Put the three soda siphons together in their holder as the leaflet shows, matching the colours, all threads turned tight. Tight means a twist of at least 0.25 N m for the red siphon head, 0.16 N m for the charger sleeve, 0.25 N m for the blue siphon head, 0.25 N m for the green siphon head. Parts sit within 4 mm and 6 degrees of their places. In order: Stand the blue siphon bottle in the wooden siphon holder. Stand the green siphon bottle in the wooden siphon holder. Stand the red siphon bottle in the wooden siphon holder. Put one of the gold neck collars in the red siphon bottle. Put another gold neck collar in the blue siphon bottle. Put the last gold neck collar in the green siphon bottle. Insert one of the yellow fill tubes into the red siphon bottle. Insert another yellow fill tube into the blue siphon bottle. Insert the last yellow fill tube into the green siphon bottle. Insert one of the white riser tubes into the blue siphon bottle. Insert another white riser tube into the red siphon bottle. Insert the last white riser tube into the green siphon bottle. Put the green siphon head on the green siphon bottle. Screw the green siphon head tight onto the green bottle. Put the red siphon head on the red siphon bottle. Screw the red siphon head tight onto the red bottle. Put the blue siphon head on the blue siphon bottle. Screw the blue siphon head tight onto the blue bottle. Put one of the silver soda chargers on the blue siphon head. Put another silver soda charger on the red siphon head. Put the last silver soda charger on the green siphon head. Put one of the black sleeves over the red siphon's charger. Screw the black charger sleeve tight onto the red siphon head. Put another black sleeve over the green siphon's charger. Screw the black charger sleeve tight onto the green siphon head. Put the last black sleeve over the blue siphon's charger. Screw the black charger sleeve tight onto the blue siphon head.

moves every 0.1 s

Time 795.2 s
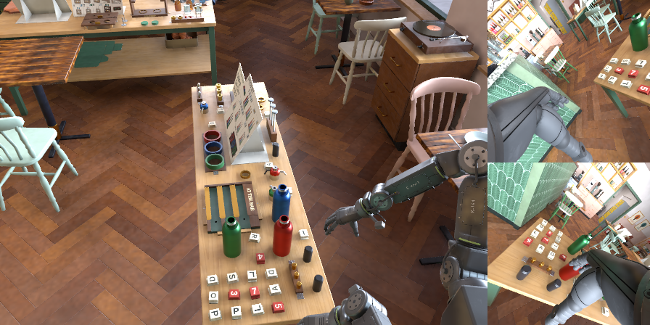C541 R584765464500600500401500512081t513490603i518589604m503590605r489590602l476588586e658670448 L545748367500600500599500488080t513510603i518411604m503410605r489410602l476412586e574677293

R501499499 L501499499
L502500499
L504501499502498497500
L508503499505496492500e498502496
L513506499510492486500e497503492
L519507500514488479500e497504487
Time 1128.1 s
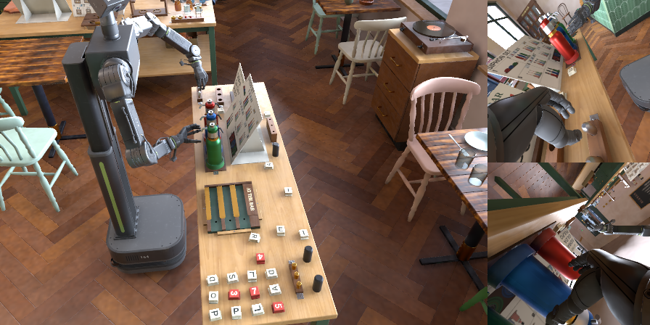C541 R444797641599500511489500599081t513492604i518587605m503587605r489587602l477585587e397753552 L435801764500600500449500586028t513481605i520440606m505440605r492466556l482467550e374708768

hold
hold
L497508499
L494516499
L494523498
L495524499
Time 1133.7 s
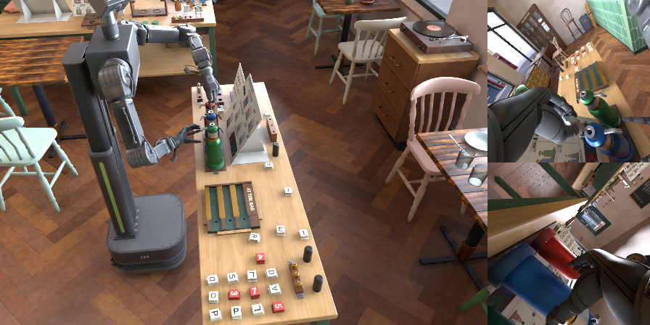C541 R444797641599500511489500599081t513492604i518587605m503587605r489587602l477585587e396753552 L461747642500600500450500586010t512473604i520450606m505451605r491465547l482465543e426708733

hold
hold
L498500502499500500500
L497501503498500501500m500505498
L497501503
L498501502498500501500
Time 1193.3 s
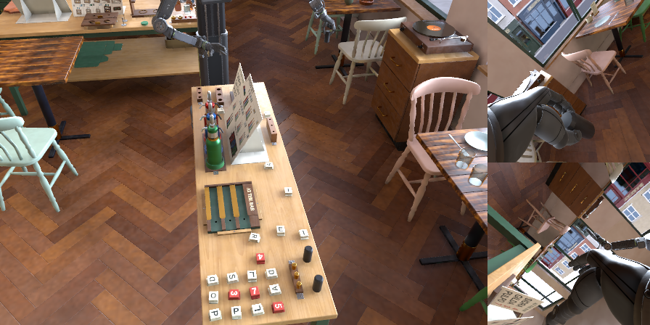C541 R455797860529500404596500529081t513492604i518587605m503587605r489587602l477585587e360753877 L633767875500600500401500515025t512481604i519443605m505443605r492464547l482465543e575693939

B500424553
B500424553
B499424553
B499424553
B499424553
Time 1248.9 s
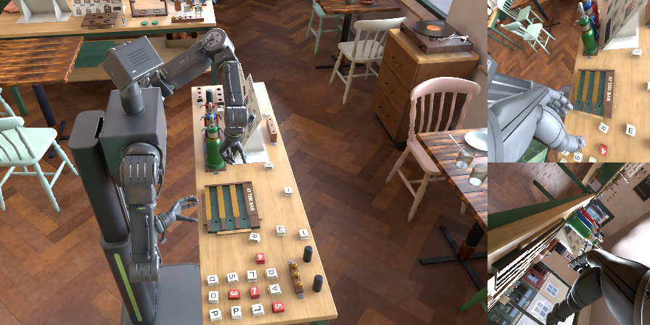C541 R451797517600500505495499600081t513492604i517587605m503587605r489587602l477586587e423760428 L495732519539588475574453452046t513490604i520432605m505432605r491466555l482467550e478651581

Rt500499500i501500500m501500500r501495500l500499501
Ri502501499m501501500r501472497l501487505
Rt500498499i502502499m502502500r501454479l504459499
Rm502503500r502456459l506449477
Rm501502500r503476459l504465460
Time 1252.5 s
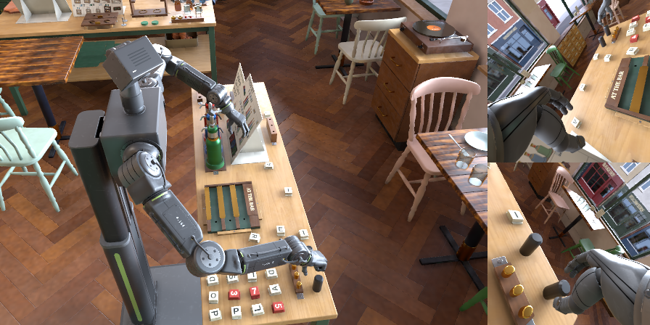C541 R562798449502600495589500547044t513511604i520567605m505567605r492534556l482533550e474733416 L493767605500600500408500539046t513490604i520432605m505432605r491466555l482467550e408693639

R518500489
hold
hold
hold
hold
hold
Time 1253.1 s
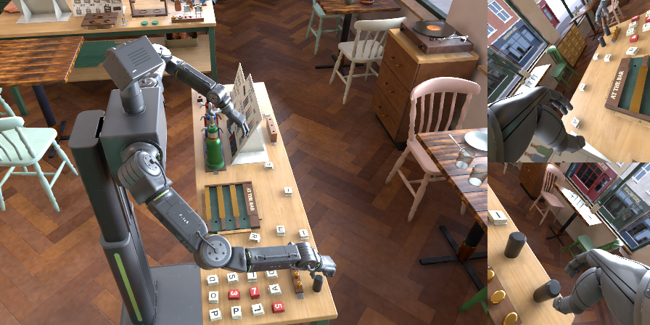C541 R567799446500600500591500542044t513511604i520567605m505567605r492534556l482533550e477732420 L493767605500600500408500539046t513490604i520432605m505432605r491466555l482467550e408693639

R499509501 L499489500
R498518501 L499476500
R498525501 L499458500
R498527501500500499500 L499445499
R498524500 L499438499
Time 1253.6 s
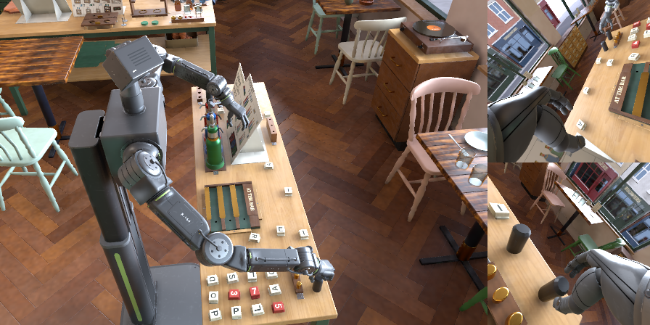C541 R567806447500600500591500542044t513511604i520567605m505567605r492534556l482533550e478734424 L493754605500600500408500539046t513490604i520432605m505432605r491466555l482467550e404692639

R499518500t500503500i500497500m500497500 L499438499
R499511500t500505500i500495500m500495500 L499447499
Rt500505500i500495500m500495500 L499459500
Rt500505500i500495500m500495500 L499474499
Rt500504500i500495500m500495500
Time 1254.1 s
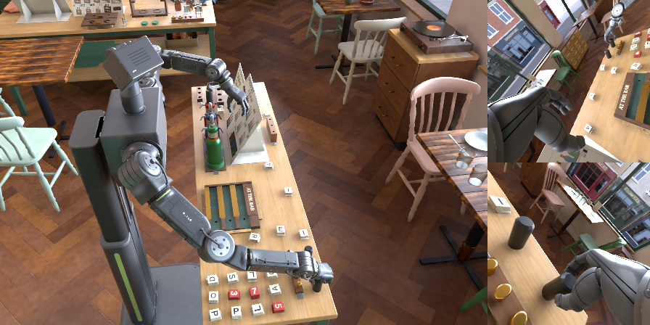C541 R567810447501600500591500542032t513517604i520561605m505561605r492534556l482533550e479736428 L493737605500600500408500539046t513490604i520432605m505432605r491466555l482467550e401692639

Rt500504500i500495500m500495500
Rt500504500i500495500m500495500
Rt500499500i500501500m500494500
Rt500504499i500498499m500498499
R498500499t501512498i499494499m500496498r500500498l500500498
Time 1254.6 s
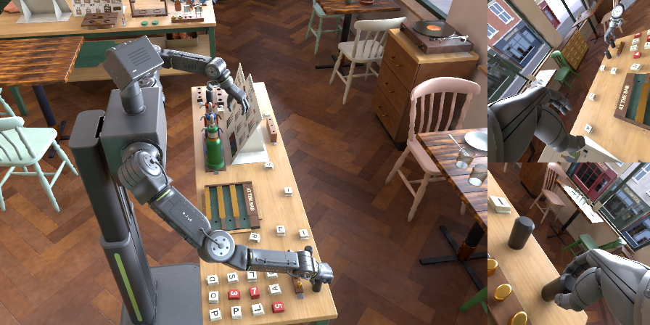C541 R567810447501600500591500542028t513517604i520558605m505557606r492534556l482533550e479736428 L493736605500600500408500539046t513490604i520432605m505432605r491466555l482467550e401692639

Rt501515497i499493499
Rt501511498i499495499r500500497l501500498
Rt500512497i499494498m500494497l501500498
Rr500500498
Rt500512497m500494498r500500498l500500498
Rt501513497r500500498l500500498
R499497500r500500498
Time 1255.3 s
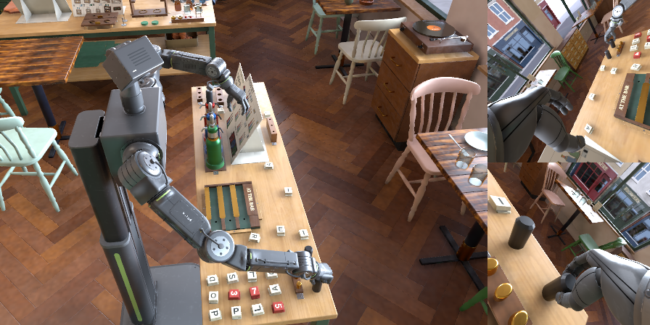C541 R567810447500600500591500542026t513519604i520558605m505557605r492534551l483533546e479736428 L493736605500600500408500539046t513490604i520432605m505432605r491466555l482467550e401692639

R500488499i499493499r500500498l500500498
R500476499t501514497r500500498l500501498e498490483
R499462499m500493498
R498452499t501515496i499492498r499501498
R498445500t501517496i499491498m500492497l500501499
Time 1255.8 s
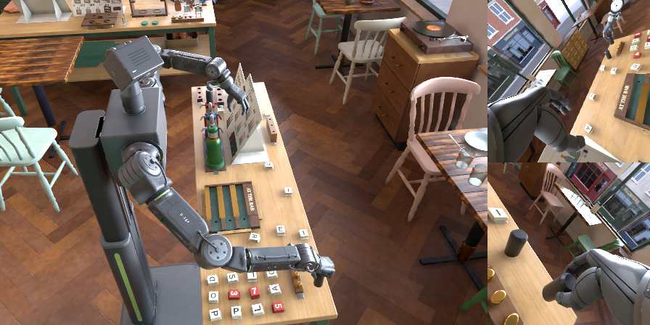C541 R567799447501600500591499542025t513519604i520558605m505557605r492534548l482534544e478733421 L493736605500600500408500539046t513490604i520432605m505432605r491466555l482467550e401692639

R498443500
R498450500r500501499
R498460500l500501500
R499474499
hold
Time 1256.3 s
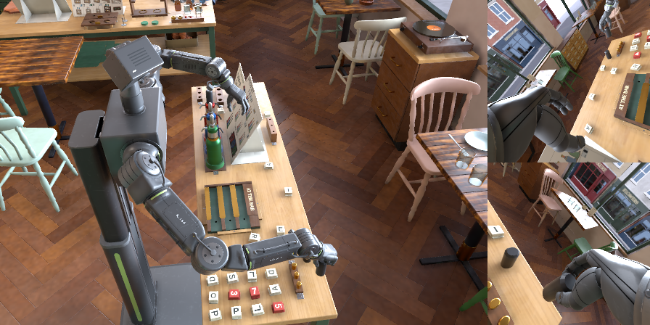C541 R567783447501600500591499542025t513520604i520558606m506557605r492535547l482535543e476726413 L493736605500600500408500539046t513490604i520432605m505432605r491466555l482467550e401692639

hold
hold
hold
hold
R499499500 B499502500
B497508500
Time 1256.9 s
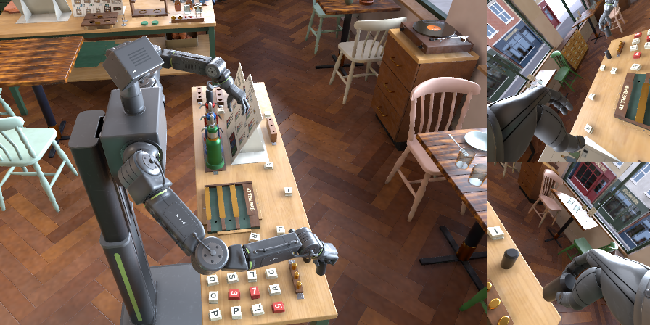C541 R567782447500600500591500542025t513520604i520558606m506557605r492535547l482535543e476726413 L493736605500600500408500539046t513490604i520432605m505432605r491466555l482467550e401692639

B493518500
L497500503 B489527500
B486536500
B483543500
B480550500
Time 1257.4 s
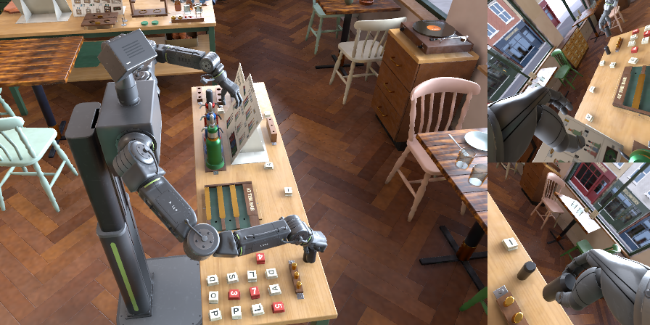C541 R558782462500600500591500542025t513520604i520558606m506557605r492535547l482535543e468726428 L485736620500600500408500539046t513490604i520432605m505432605r491466555l482467550e392692654

B478555500
B477559500
B476561500
B476563500
B476563500
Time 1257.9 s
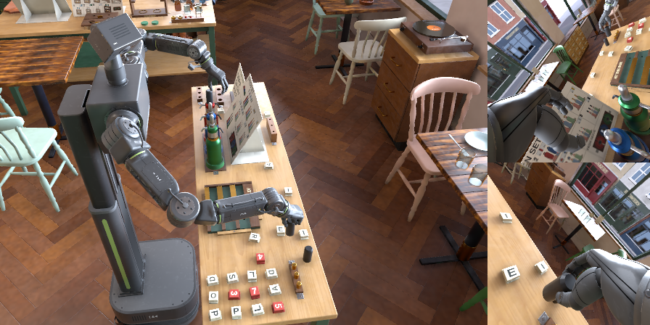C541 R542782492500600500591500542025t513520604i520558606m506557605r492535547l482535543e451726458 L468736651500600500408500539046t513490604i520432605m505432605r491466555l482467550e376692684

B476561500
B477557500
B479552500
B481547500
B484540500
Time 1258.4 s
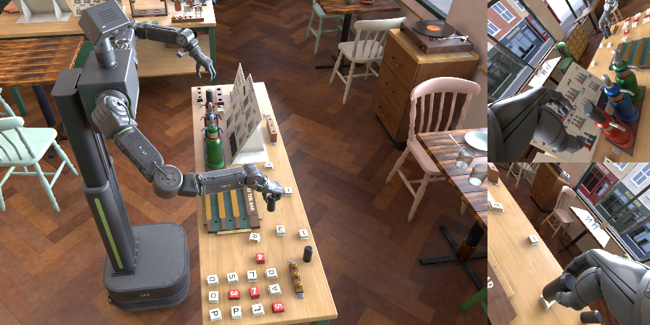C541 R526782521501600500591500542025t513520604i520558606m506557605r492535547l482535543e436726487 L452736680500600500408500539046t513490604i520432605m505432605r491466555l482467550e361692713

B487532500
B491524500
B495515500
hold
hold
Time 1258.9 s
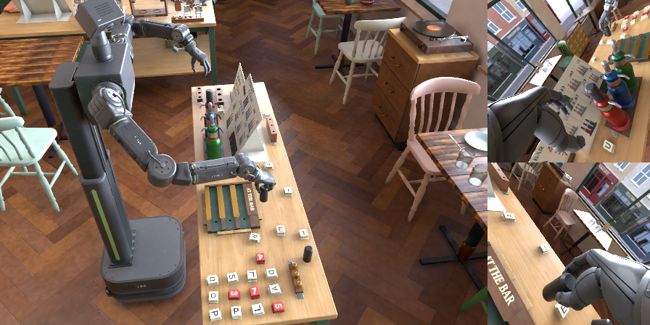C541 R521782532501600500591500542025t513520604i520558606m506557605r492535547l482535543e430726498 L447736691500600500408500539046t513490604i520432605m505432605r491466555l482467550e356692723

hold
hold
hold
hold
hold
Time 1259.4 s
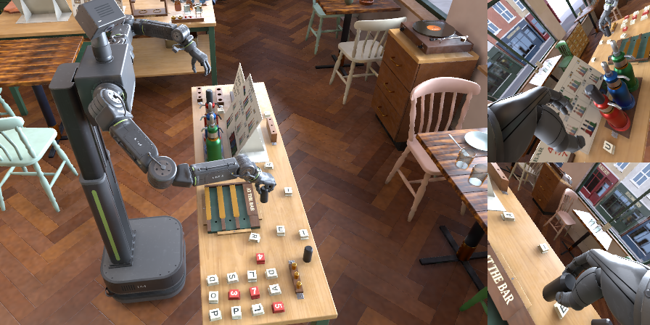C541 R521782531501600500591500542025t513520604i520558606m506557605r492535547l482535543e430726497 L447736690500600500408500539046t513490604i520432605m505432605r491466555l482467550e355692723

hold
hold
L499499499
hold
hold
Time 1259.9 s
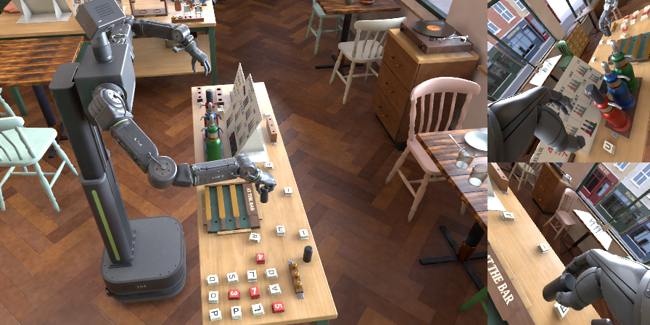C541 R521782531500600500591500542025t513520604i520558606m506557605r492535547l482535543e430726497 L447736690500600500408500539046t513490604i520432605m505432605r491466555l482467550e355692723

R493493508500494500500 L494509506500498501500t500503500i500496500m500497500
R487487518500488500500 L489521512501497503500t500508500i500491500m500491500
R479479531500479500500 L482536521502494504500t500513500i500486500m500486500
R472472541500472500500 L476546528502492506500t500514500i500486501m500485501
R467468548500467500500 L473554533502491507500m500490500
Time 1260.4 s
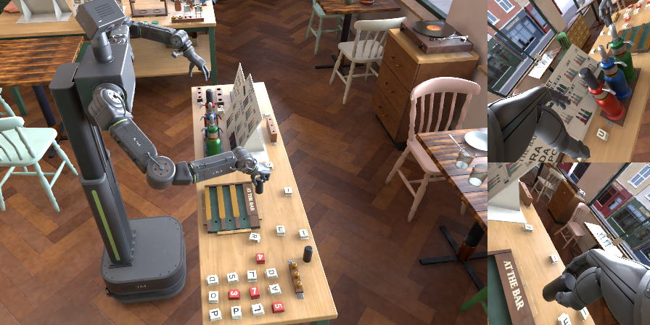C541 R515776541501600500579500561025t513520604i520558606m506557605r492535547l482535543e429725496 L442747696495600501406495533077t513505605i520415605m505416606r491466555l482467550e351693722

R465465552500464500500 L471558535502490507500
R464464553500463500500 L471560536502490507500t500501500e490503497
R464464554501462501500 L470560536502490508500i500499500e493504498
R463464554501462501500 L470560536502490508500
R463463554501462501500 L470559533504492507500
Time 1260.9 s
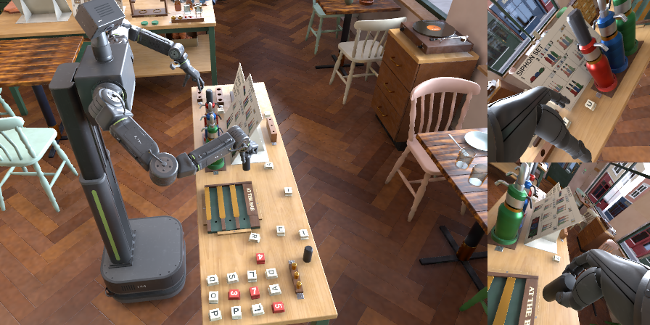C541 R501762562501600500540500592025t513520604i520558606m506557605r492535547l482535543e432722497 L431771711485599502403485520080t513508604i520414605m505413605r491466555l482467550e348694721

R463463554500462500500e522488519 L471553521510499505500e509496503
R463463554500462500500e526478520 L474542505517508501500e509494503
R463463554500462501500e530469522 L481523484522518497500e504495501
R463463553500462501500e531463526 L489505468524525492500e500496501
R463463553500462501500e532460531 L496490457524529488500e497497498
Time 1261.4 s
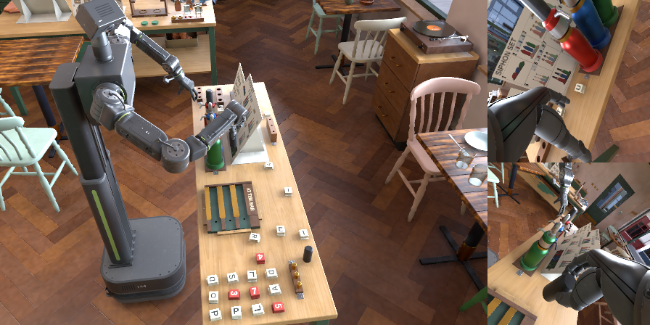C541 R487748584501600499490501600025t513520604i520558606m506557605r492535547l482535543e442714504 L423784710489595528407480531080t513508604i520414605m505413605r491466555l482467550e349692722

R463462553501462501500e531458536 L500482453524530486500e497496498
R463463553500462501500e529456541 L502479451523530483500e500495499
R463463553500463500500e526453547 L503478451521530482500e504497502
R463463553500463500500e523452553 L503479450520531480500e508499502
R463465553500463500500e518452558 L502481451518531478500e512500503
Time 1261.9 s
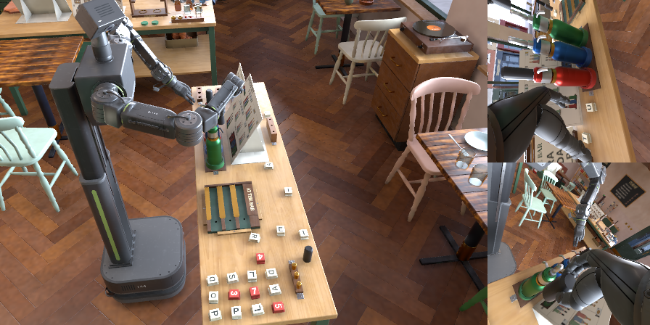C541 R474734605501600500443501582025t513520604i520558606m506557605r492535547l482535543e453697520 L425776692527581552422486561080t513508604i520414605m505413605r491466555l482467550e349691722

R465473550500465501500e513457560 L502486451517530477500e519505504
R468483545500468500500e507465558 L502492451515530476500e528510505
R477499532500477500500e503477543 L502501451514530474500e536519504
R487511518e501487526 L502509451512530473500e541529502
R494513506e500494512 L502520450510530472500e544543497
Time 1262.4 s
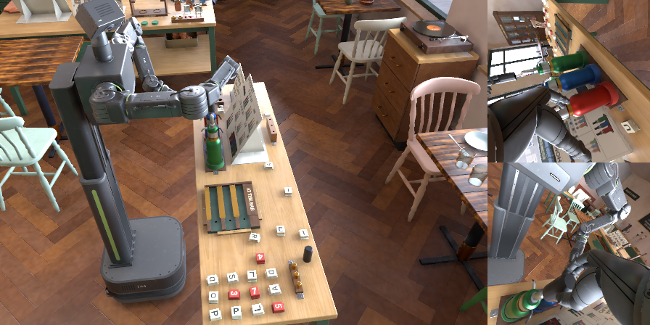C541 R464731620500600499418501558025t513520604i520558606m506557605r492535547l482535543e457684540 L427775675570554547449492586080t513508604i520414605m505413605r491466555l482467550e360696723

Rt502517495i499491497m499493498r500501500e500496505 L502529449508530472500
L503537449506529471500
R499500499 L504541449504527472500
L506537450502522476500
L509529452501517481500
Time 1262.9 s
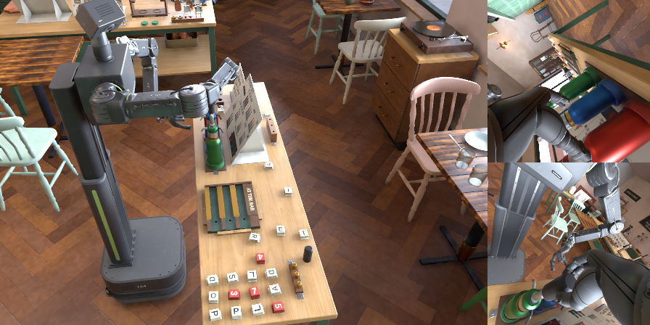C541 R464733620501600500418501557025t513520604i521558605m505557605r492536547l482535543e457683541 L431788655596520519480499598080t513508604i520414605m505413605r491466555l482467550e378718718

L513520454500511487500e522543474
L516515455501506491500
L517511456501503493500
L518509457501501495500
L519507457501500495500
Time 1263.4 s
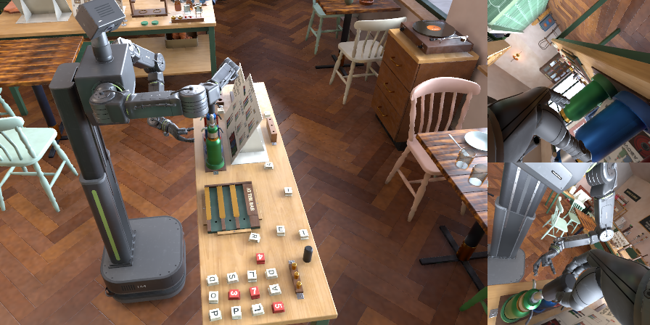C541 R464733620501600500418501557025t513520604i521558605m505557605r492536547l482535543e457683541 L437794637599507512488500599080t513508604i520414605m505413605r491466555l482467550e386733707

L519507457501500496500
L520507457501500496500
L519507458500500496500e519523468
L517506462500500496500
L514505467
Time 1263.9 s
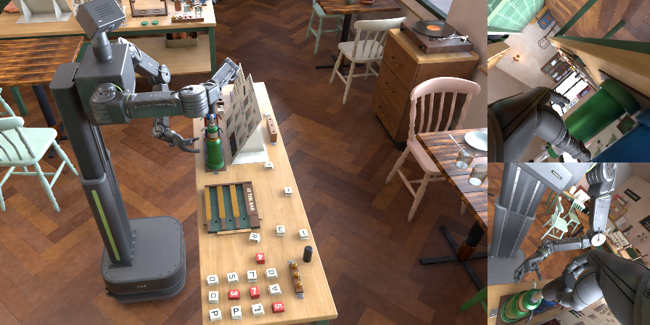C541 R464733620501600500418501557025t513520604i521558605m505557605r492536547l482535543e457683541 L445796621599501513487500599080t513508604i520414605m505413605r491466555l482467550e393744695

L509503478
hold
L501500495
hold
Rt501516496
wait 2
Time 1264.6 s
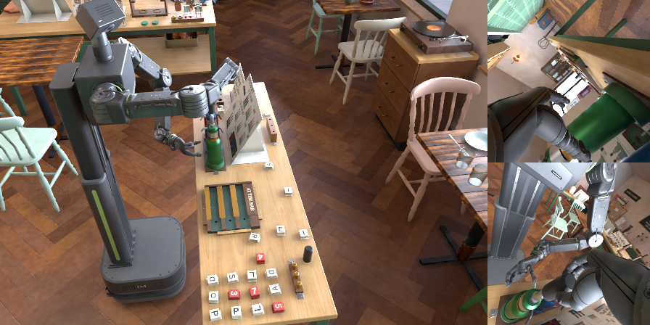C541 R464733620500600500418501557025t513520604i521558605m505557605r492536547l482535543e457683541 L447797617599500513487500599080t513508604i520414605m505413605r491466555l482467550e395746691

L499499499500500499500
hold
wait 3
Lt500501500r500500501
Li499499499m499499500r500502510l500501503
Lt500502499i498498499m499498500r499493532l500500521
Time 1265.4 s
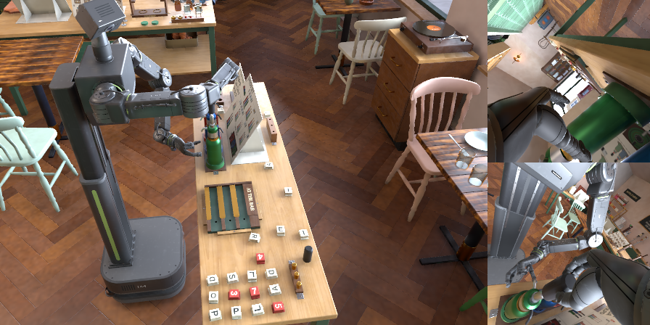C541 R464733620500600500418501557025t513520604i521557605m505557605r492536547l482535543e457683541 L447797617599500513487501599080t513508604i519414605m505413605r492468562l482468552e395746691

Lt500502499i498497499m498498500r496463545l497481538
Lm499498500r498443533l493452533
Lm499499500r499457513l493447513
Lt500501500r501478500
Lr501491498l500486495
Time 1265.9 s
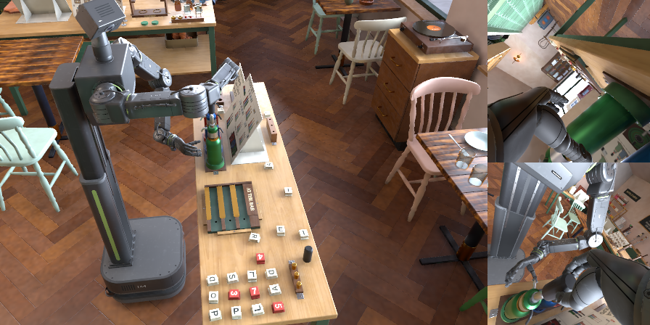C541 R464733620500600500418501557025t513520604i521557605m505557605r492536547l482535543e457683541 L447797617599500513487500599080t513511603i518411604m503411605r489414603l475415587e395746691

Lr500495499
L503500500t500496501r500501499l501501500
L512500501501500500500t500490502i500503501m500502500
L520500501t500498501i500502501r500501500l500499500
Rt500516496 L526500502501501501500i500503501m500503500r500501500l500501501
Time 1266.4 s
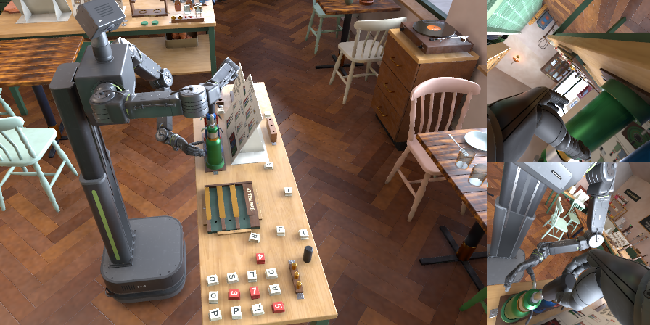C541 R464733620501600500418501557025t513520604i521557605m505557605r492536547l482535543e457683541 L451797617599499513487500599080t513506605i518413605m503412605r489413602l476413586e396746690

L529500503
L530499504i500501500r500501500l500501501
L529499503500500500500
L527499503
R498499498 L521499502e513496495
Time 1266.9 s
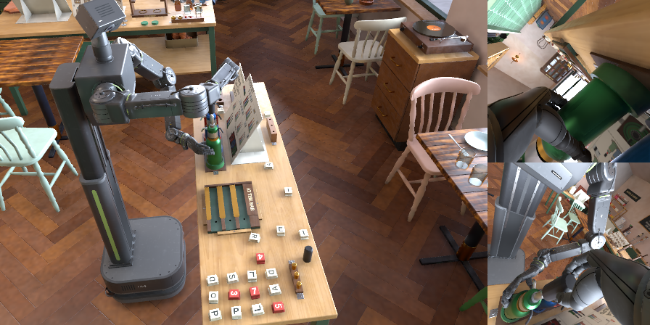C541 R464733620501600500418501557025t512520604i521557605m505557605r492536547l482535543e457683541 L462797618599500512488500599080t513508604i518417606m503414605r490414602l476415587e400744689

L513499502
Li500496499
hold
Lt500494500i500497499m500505500r500505500l500504502
hold
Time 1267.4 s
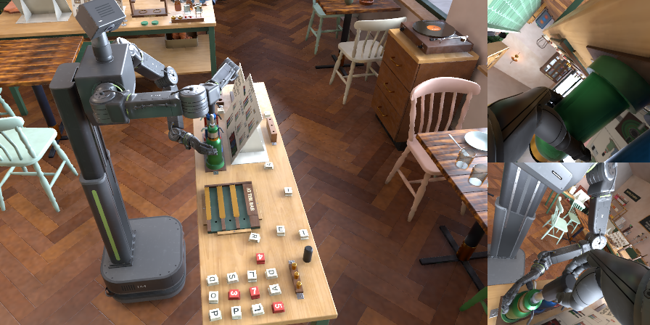C541 R464733619501600500418501557025t512520604i521557605m505557605r492536547l482535543e457683540 L465797619599500512488500599077t513504605i518413605m503417605r490417602l476417589e403743689

L499500499t500494500m500505500r500505500l500504502
Lt500495500m500505500r500505500l500504502
Lt500494500m500505500r500505500l500504502
Lt500499500m500505500r500501500l501500500
R499499500 Lt500491501i500503501m500502500r500501500l501500500
Lt500481501i500508502m500503500r500503500
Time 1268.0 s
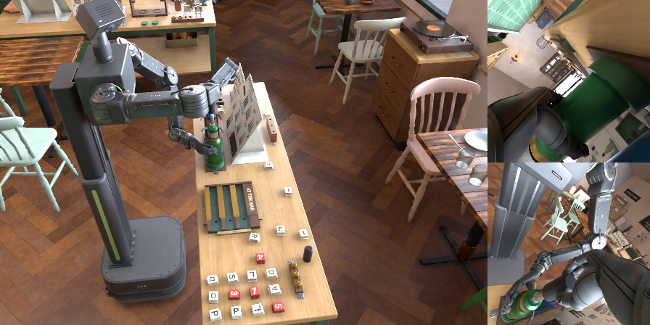C541 R464733619500600500418501557025t512520604i521557605m505557605r492536547l482535543e457683540 L465797619599500512488499599070t513500604i518415606m503421605r489421602l477420590e403743688

Lt501473499i500511502m500506500
Lr500504500l500502501
Lm500507500r500505501
Li500506502m500508500
Rt502516495i498491497m501492497
Lr500504500
hold
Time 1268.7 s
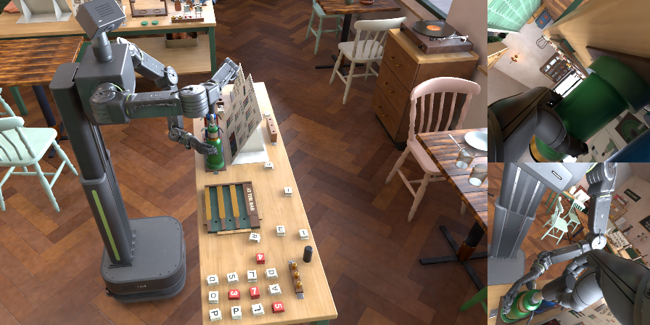C541 R464733619501600500418501557025t513519604i520557605m506557605r492536547l482535543e457683541 L465797619599500512488499599067t513499605i518417606m503421605r489421602l476421590e403743688

hold
R499501497502500500500
R500503496
R500505496502500500500
R499506497
R499508498
